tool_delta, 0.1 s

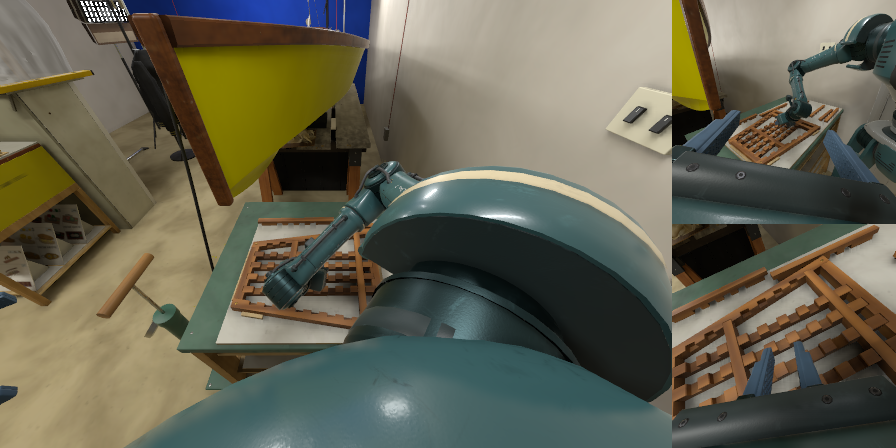R -60 525 380, 20 65 73, 96 1 -27, 27. L -391 278 90, 78 7 62, 60 21 -77, 110. Base. Head -53 43. Camera 613, 0 69 73, 100 0 0

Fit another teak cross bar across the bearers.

R500553501485500513500 L500500500
